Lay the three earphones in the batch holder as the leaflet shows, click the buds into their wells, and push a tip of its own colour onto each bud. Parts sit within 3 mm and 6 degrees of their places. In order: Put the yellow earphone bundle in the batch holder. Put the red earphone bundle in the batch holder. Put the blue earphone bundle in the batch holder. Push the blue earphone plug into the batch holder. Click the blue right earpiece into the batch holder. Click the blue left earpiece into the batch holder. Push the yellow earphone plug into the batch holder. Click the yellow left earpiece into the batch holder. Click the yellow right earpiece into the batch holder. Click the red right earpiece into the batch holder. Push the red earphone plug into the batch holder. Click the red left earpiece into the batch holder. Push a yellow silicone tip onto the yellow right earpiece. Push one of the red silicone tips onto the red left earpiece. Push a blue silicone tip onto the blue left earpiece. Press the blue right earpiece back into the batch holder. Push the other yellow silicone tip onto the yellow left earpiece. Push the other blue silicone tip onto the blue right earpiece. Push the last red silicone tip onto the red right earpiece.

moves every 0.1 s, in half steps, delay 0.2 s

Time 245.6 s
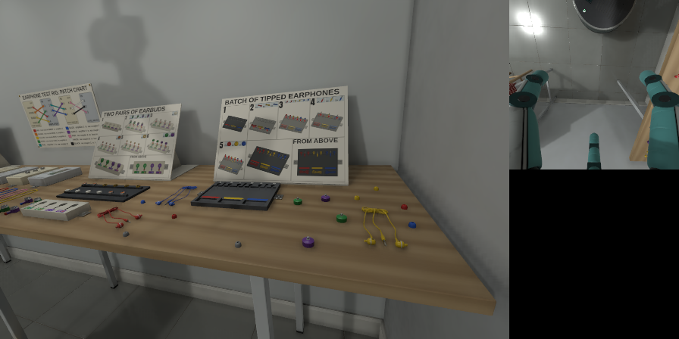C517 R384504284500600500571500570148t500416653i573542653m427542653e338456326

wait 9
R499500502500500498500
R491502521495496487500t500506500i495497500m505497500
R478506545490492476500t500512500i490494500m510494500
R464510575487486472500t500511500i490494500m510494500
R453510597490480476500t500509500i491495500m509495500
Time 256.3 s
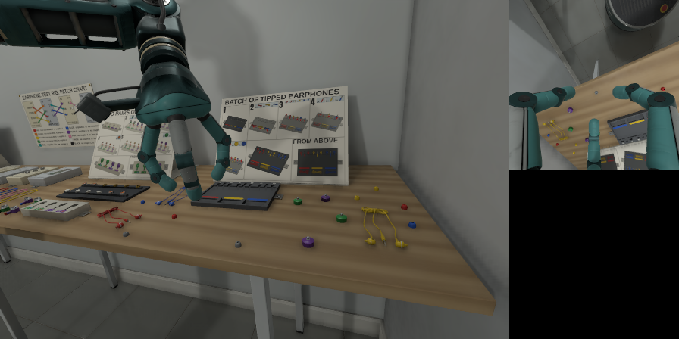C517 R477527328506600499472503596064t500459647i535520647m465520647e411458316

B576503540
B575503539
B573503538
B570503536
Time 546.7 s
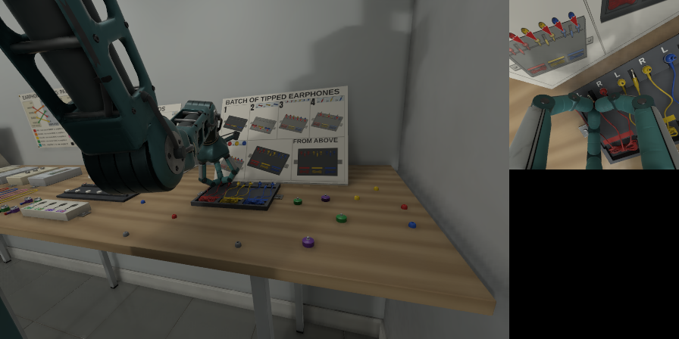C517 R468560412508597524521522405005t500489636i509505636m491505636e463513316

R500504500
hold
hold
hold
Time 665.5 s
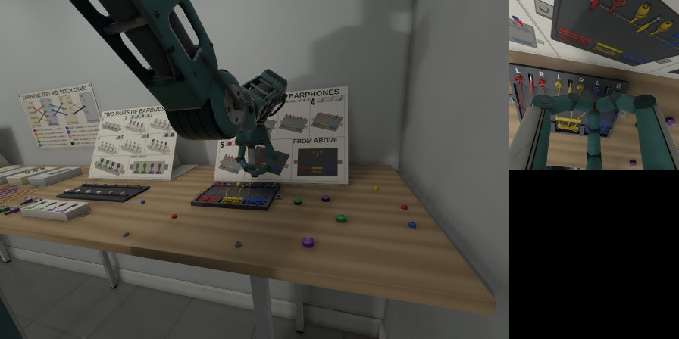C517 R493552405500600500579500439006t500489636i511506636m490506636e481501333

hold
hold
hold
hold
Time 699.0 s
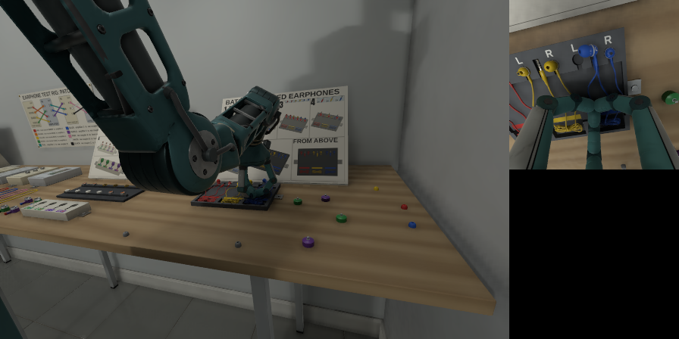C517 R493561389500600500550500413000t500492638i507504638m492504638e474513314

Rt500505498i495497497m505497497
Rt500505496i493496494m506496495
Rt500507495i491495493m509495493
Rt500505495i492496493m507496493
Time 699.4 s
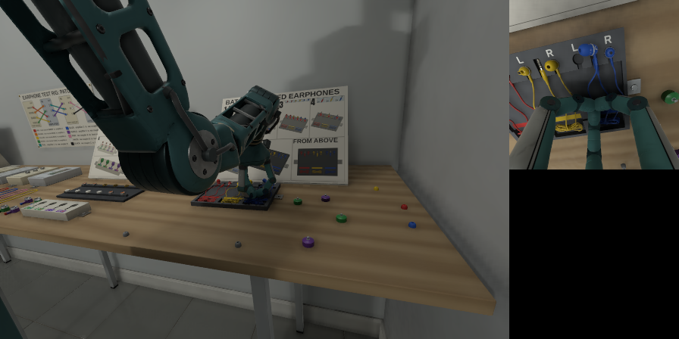C517 R493561389500600500550500413000t500494639i507504640m493504640e474513314

R500498500t500498497i500500496m500500496
R500492500t500489499i507504497m493504497
R500484500t500487500i510506498m490506498
R500484500t500490500
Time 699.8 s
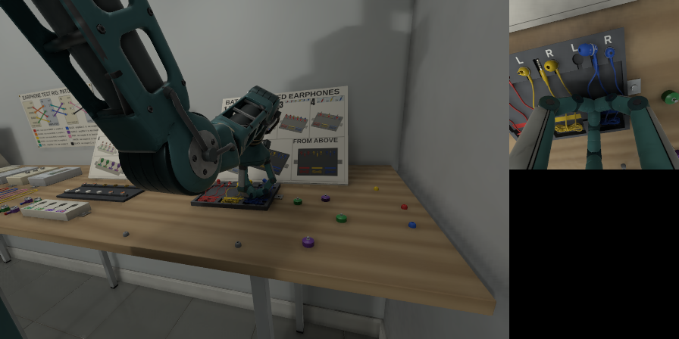C517 R493561389500600500550500413000t500492637i507504638m493504637e474513314

R500490500
hold
hold
hold
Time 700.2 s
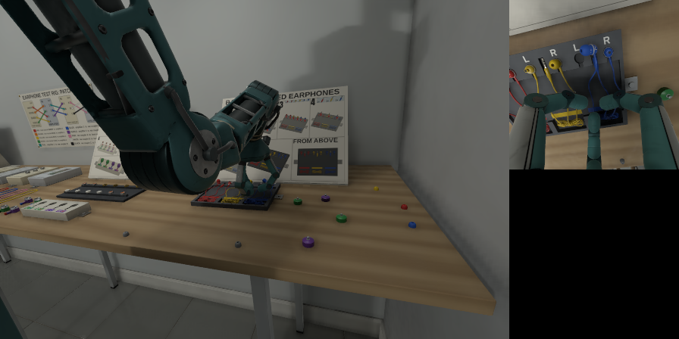C517 R493558389500600500550500413021t500481637i516509636m484509636e474513314

R500472500
R500448500
R500444500
R500458500
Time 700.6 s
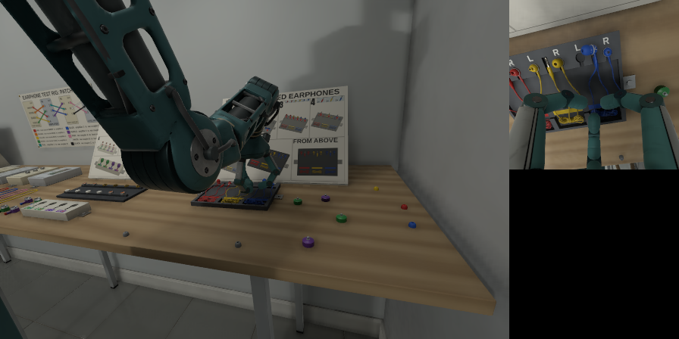C517 R493553389500600501550500413022t500480637i517510637m483510636e475512315

R500476500
hold
hold
hold
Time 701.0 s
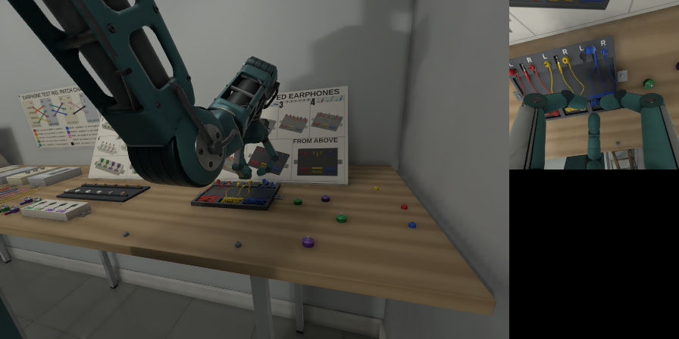C517 R493547389500600500550500413022t500480637i517510637m483510636e476511317

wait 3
R514522497
R525544494
R527554493
R519550495
R512542497
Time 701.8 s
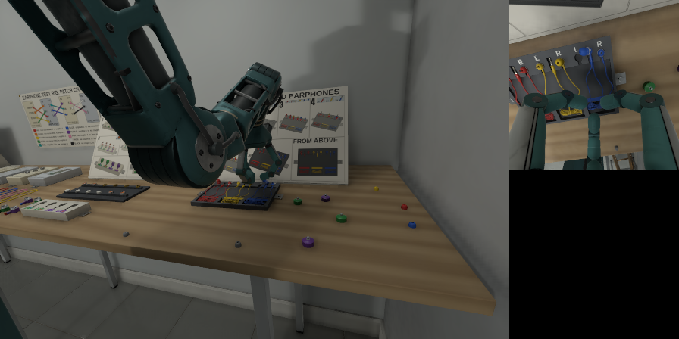C517 R496552388500600500550500413022t500480637i517510637m483510636e476512316

R504530499
R500516500
hold
hold
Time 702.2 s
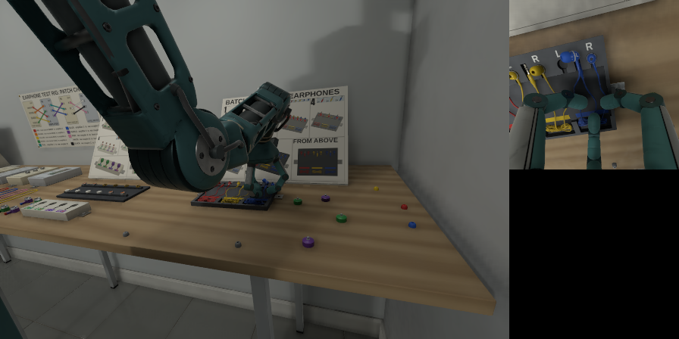C517 R498561387500600500550500413022t500480637i517510637m483510636e477512314

hold
Rt500504500i498499500m502499500
Rt500506500i496498500m504498500
hold
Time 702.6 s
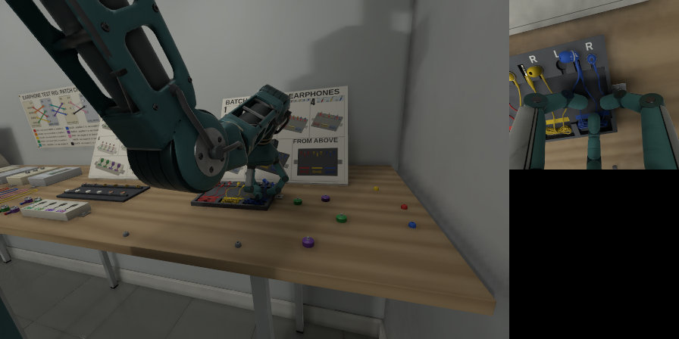C517 R498561388500600500550500413022t500480637i517510636m483510636e476512314

Rt500504500i496498500m504498500
Rt500504500i496498500m504498500
Rt500504500i496498500m504498500
Rt500504500i496497500m504498500
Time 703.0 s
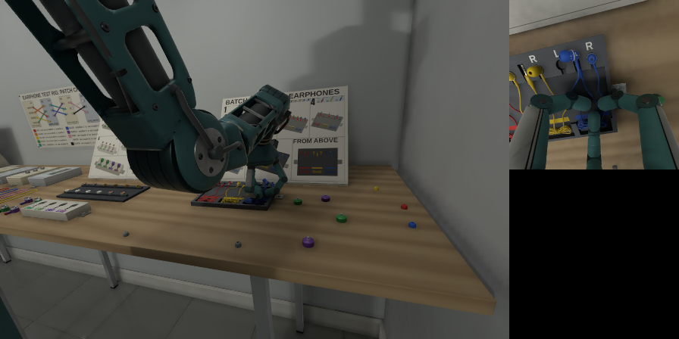C517 R498561387500600500550500413013t500486637i513507636m487508636e476512314

Rt500505500i496497500m504498500
Rt500505500i496497500m504498500
Rt500505500i495497500m504497500
Rt500506499i495497499m505497499
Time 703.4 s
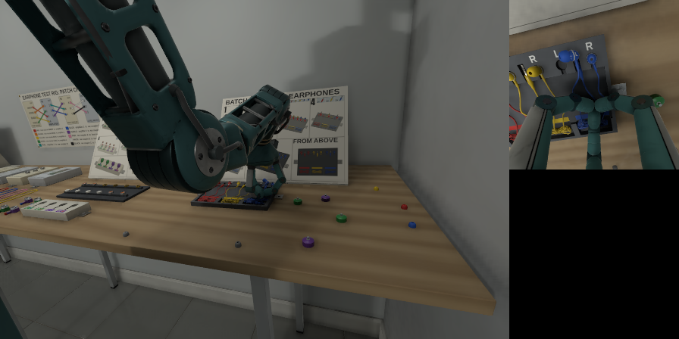C517 R498561387500600500550500413002t500492637i508505637m491505636e476512314

Rt500507498i494496498m505497499
Ri493496498m506496499
R500502500m507496498
Rt500505496i495497496m504498496
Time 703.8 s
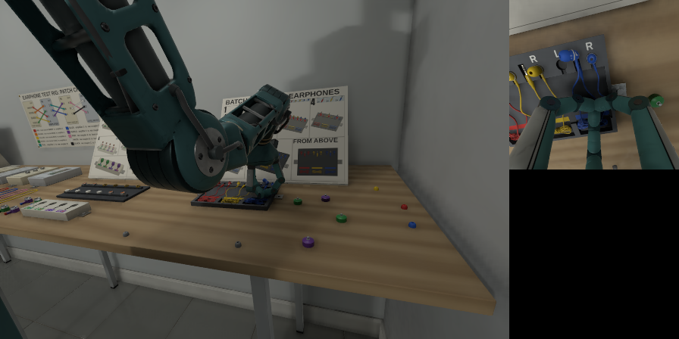C517 R498561387500600500550500413000t500494639i507504639m493504639e476512314

Rt500508494i492496493m507496493
Rt500509494i491495493m508495493
hold
R500500500t500506495i494496494m506497495
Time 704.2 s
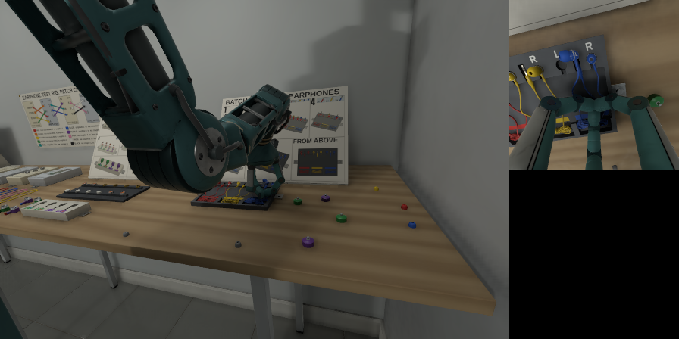C517 R498561387500600500550500413000t500494639i507504639m493504638e476512314

R500496500t500497497i501500497m499501497
R500490500t500489499i508505498m492504498
R500484500t500487499i510506498m491505498
R500484500t500490499m492505500
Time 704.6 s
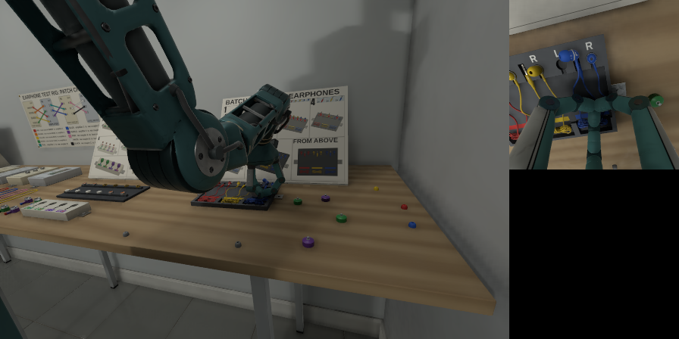C517 R498561387500600500550500413000t500492638i508504637m492505637e476512314

hold
Rt500499499
hold
hold
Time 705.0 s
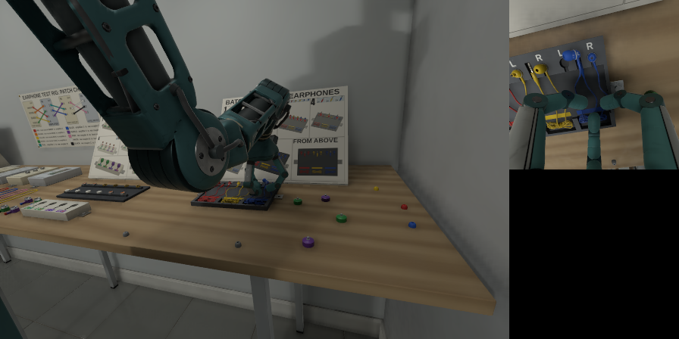C517 R498558387500600500550500413022t500481636i517510636m483510636e477512314

R500482500
R500456500
R500444500
R500452500
R500470500
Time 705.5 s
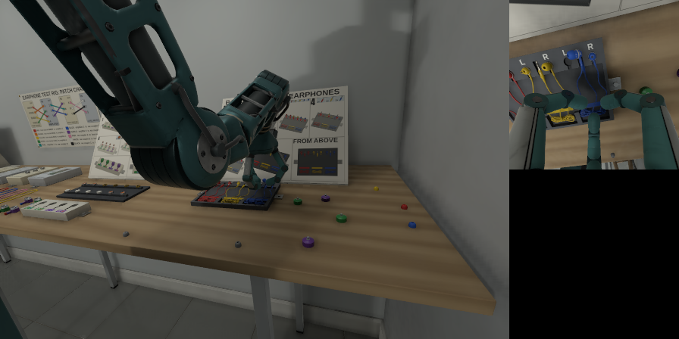C517 R498553388500600501550500413022t500481636i517510636m483510636e477512315

R500486502
hold
R500500500
hold
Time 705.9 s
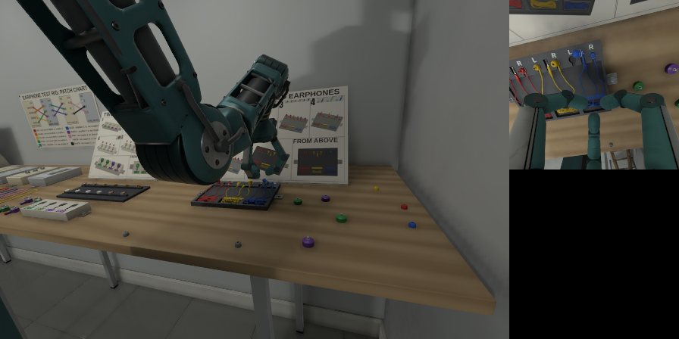C517 R498547388500600500550500413022t500481636i517510636m483510636e478511317

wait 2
R486522502
R474546503
R474556503
R482552503
R488542501
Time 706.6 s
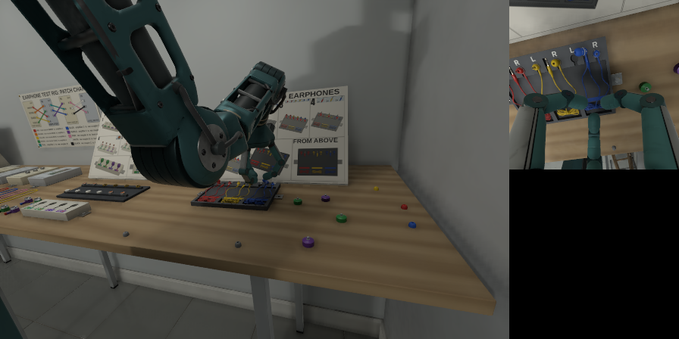C517 R496552388500600500550500413022t500481636i517510636m483510636e476512316

R496530499
R500516500
hold
hold
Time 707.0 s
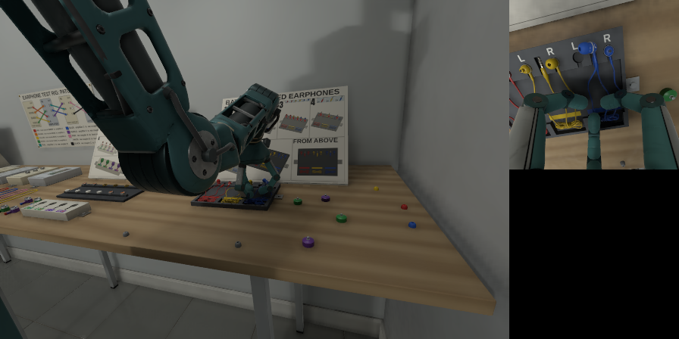C517 R493561388500600500550500413022t500481636i517510636m483510636e474513314

hold
Rm500500501
Rt500501500
Rt500505500i496498500m504498501
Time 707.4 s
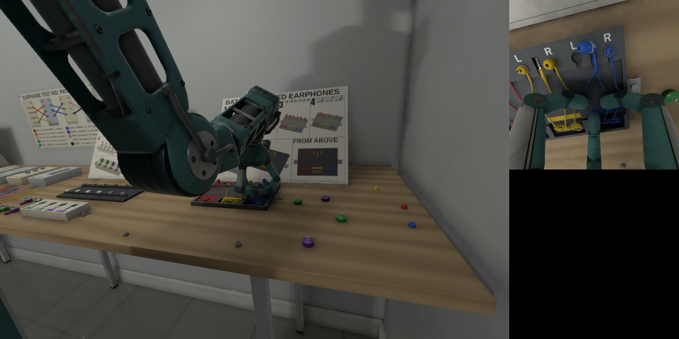C517 R493561388500600500550500413022t500481636i517510636m483510636e474513314

hold
Rt500504500i496498500m504498500
Rt500504500i496498500m505497500
Rt500504500i496498500
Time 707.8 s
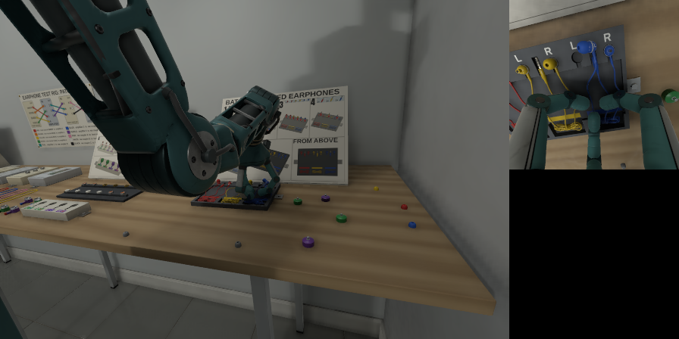C517 R493561388500600500550500413015t500485636i514508636m486508637e474513313

Rt500504500i496498500m504497500
Rt500504500i496498500m505497500
Rt500504500i496498500m505497500
Rt500505500i496498500m505497500
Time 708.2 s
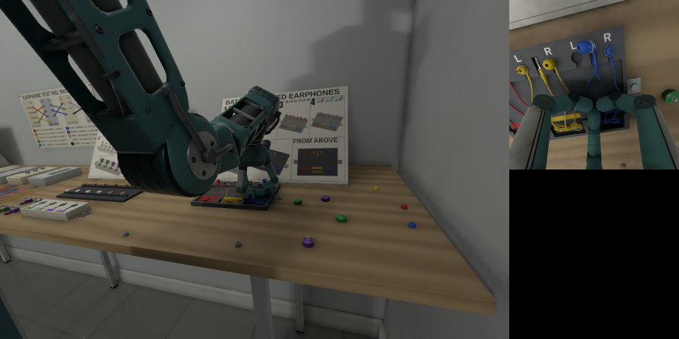C517 R493561388500600500550500413007t500489636i510506636m490506637e474513313

Rt500505500i496497500m505497499
Rt500505500i495497500m506497499
Rt500506499i494497499m506496498
Rt500507498i493496498m507496498
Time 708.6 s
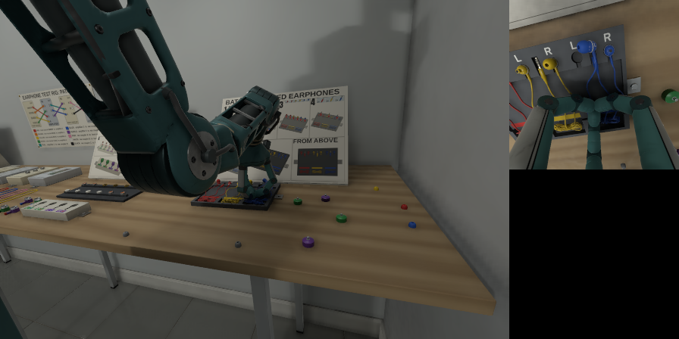C517 R493561388500600500550500413000t500493638i508504638m493504638e474513313

Rt500505496i495497495m506497495
Rt500507495i492495493m509495493
R500502500t500504495i494496493m507496493
R500498500t500497497i501500496m499500496
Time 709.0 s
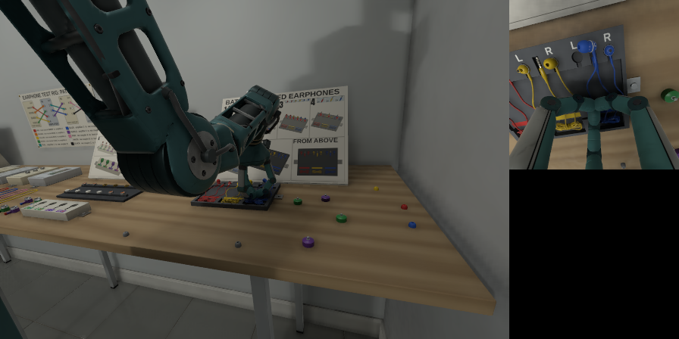C517 R493561388500600500550500413000t500494640i507504640m493504640e474513314

R500492500t500489498i507504497m492505497
R500484502t500488499i509505498m490506498
R500484500
Rt500496500
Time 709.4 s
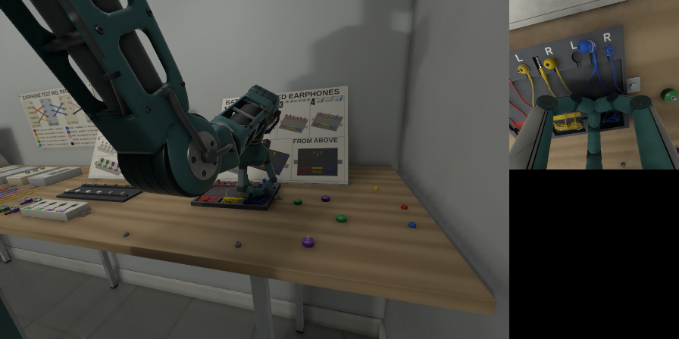C517 R493560388500600500550500413003t500490636i509505636m491505637e474513313

hold
hold
R500496500
R500472500
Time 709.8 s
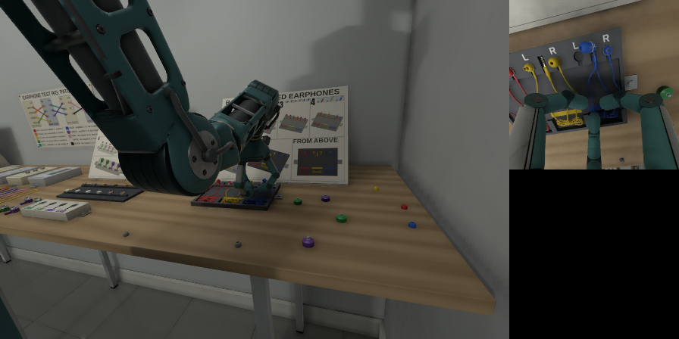C517 R493558388500600500550500413021t500481636i516509636m483510636e474513314

R500448502
R500446502
R500458500
R500476500
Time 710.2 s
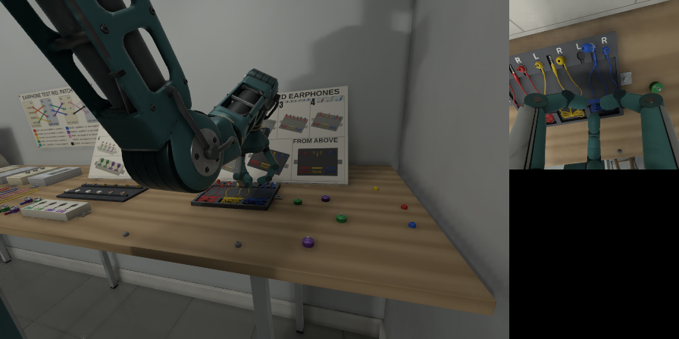C517 R493552388500600501550500413022t500481636i516509636m483510636e475512315

hold
hold
hold
hold
hold
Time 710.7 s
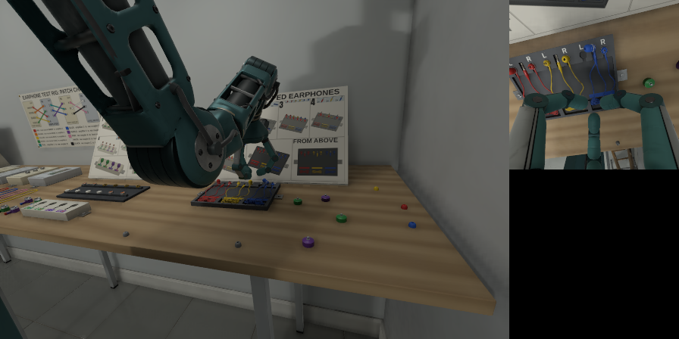C517 R493547388500600500550500413022t500481636i516509636m483510636e475512316

hold
R514522497
R527544493
R527556493
R519550495
R512542497
R504530499
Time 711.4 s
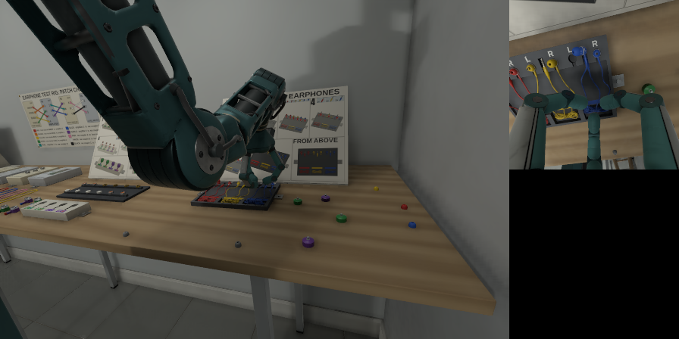C517 R497555387500600500550500413022t500481636i516509636m483510636e476512315

R500516500
hold
hold
Rt500503500i498499501m502499500
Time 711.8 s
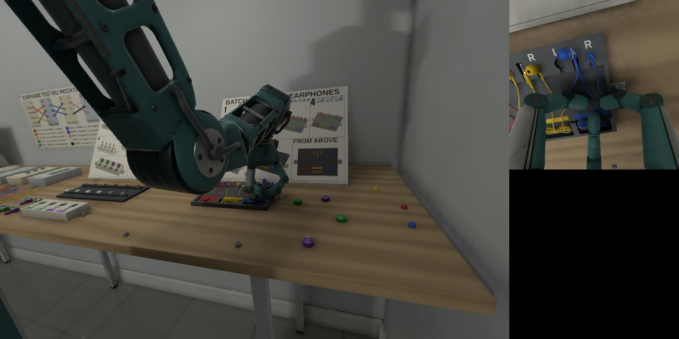C517 R498561387500600500550500413022t500481636i516509636m483510636e476512314

Rt500506500i496498500m504498500
hold
Rt500504500i496498500m504498500
Rt500504500i496498500m504498500
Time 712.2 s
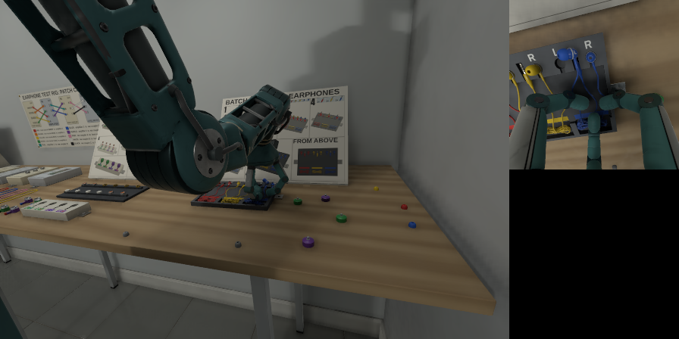C517 R498561387500600500550500413018t500484637i515508636m484509636e476512314

Rt500504500i496498500m504498500
Rt500504500i496498500m504497500
Rt500505500i496498500m505497500
Rt500505500i496498500m505497500
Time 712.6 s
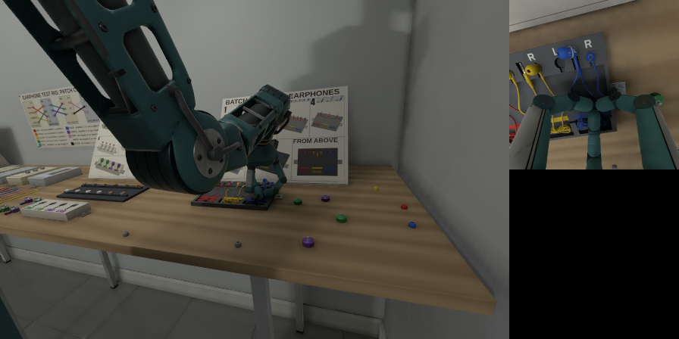C517 R498561387500600500550500413007t500489636i510506636m488507637e476512314

Rt500505500i496497500m505497500
Rt500506499i495497499m505497499
Rt500507499i494497499m506497499
Ri494496498m507496498
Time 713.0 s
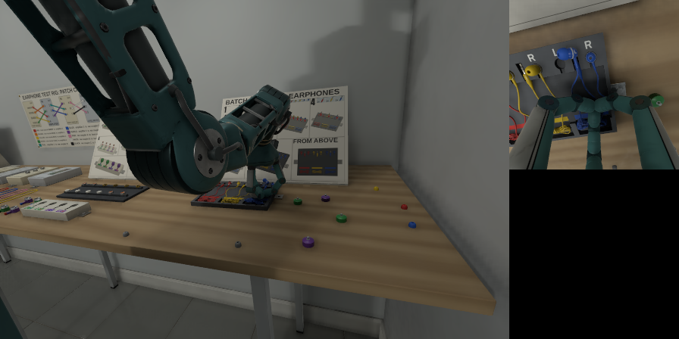C517 R498561387500600500550500413000t500493638i507504638m492505638e476512314

R500502500t500504497i497498497m504498497
Rt500507494i493496494m507496494
Rt500508494i491495493m509495493
hold
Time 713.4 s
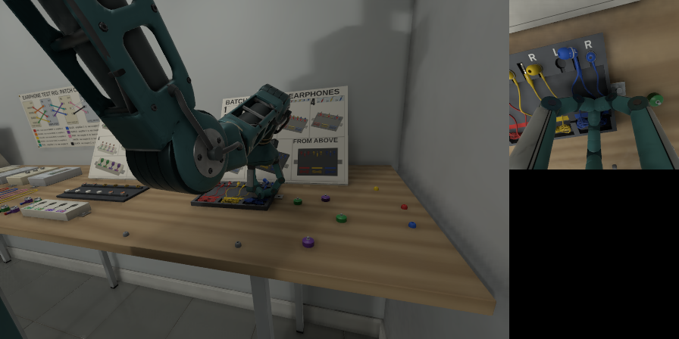C517 R498561387500600500550500413000t500494640i507504639m493504640e476512314

hold
R500498500t500507495i493496495m507496494
R500494500t500499496i499500496m501500496
R500488500t500490498i507504497m493504497
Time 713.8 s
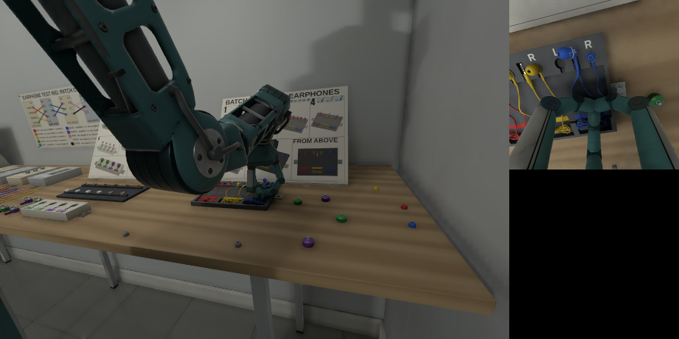C517 R498561387500600500550500413000t500494639i506504639m493504639e476512314

R500484500t500487499i510506498m490506498
R500486500i509505500
Rt500495499
hold
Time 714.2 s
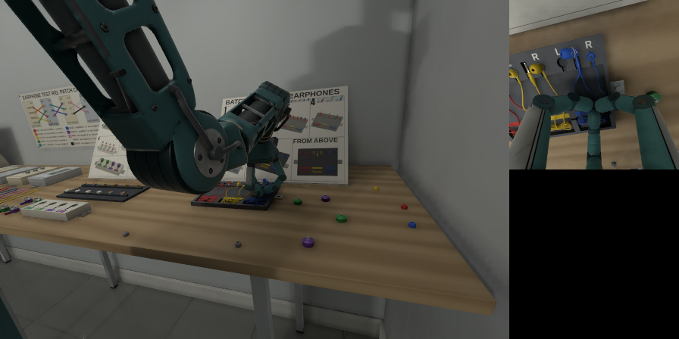C517 R498559387500600500550500413015t500483637i513508636m486508636e476512314

hold
R500474500
R500448500
R500444500
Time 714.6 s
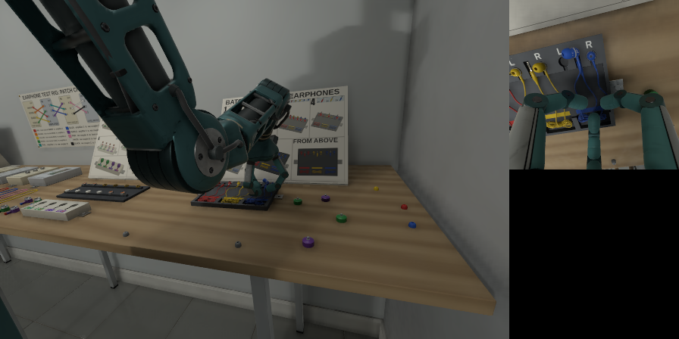C517 R498558387500600500550500413022t500481636i517510636m483510636e476512314

R500458500
R500476500
hold
hold
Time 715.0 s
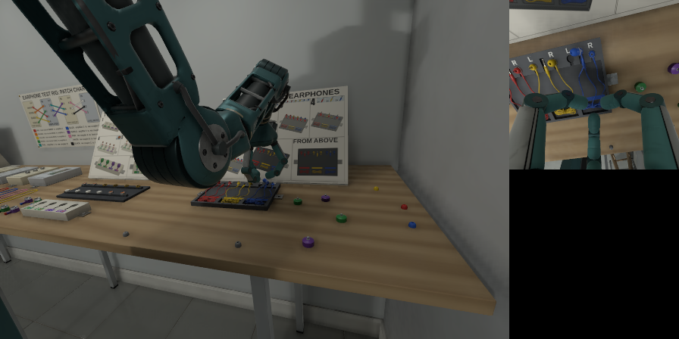C517 R498548387500600501550500413022t500481636i517510636m483510637e477511316

hold
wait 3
R488522503
R477544506
R472556505
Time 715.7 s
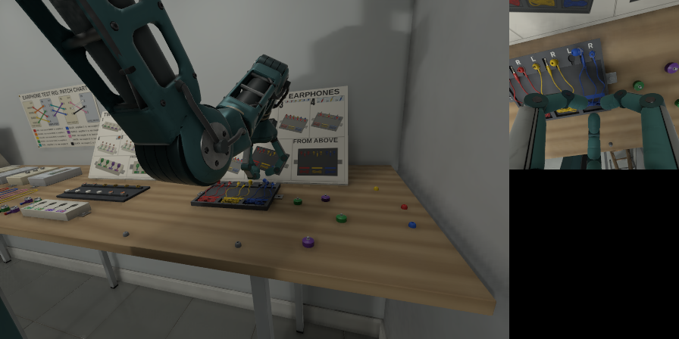C517 R498547387500600500550500413022t500481636i517510636m483510637e478511316

R481552505
R490542502
R498530500
R500516500
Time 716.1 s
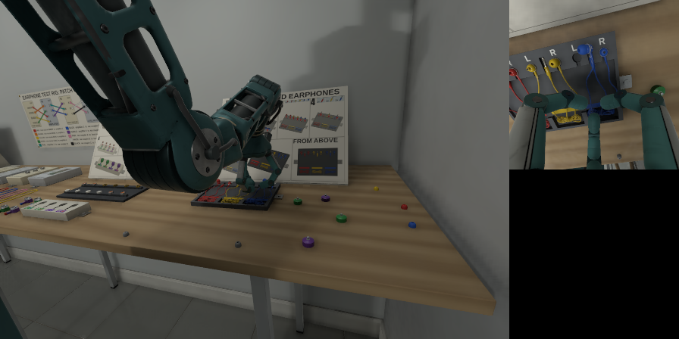C517 R494557388500600500550500413022t500481636i517510636m483510637e475512314

hold
hold
hold
Rt500505500i496498500m504498500
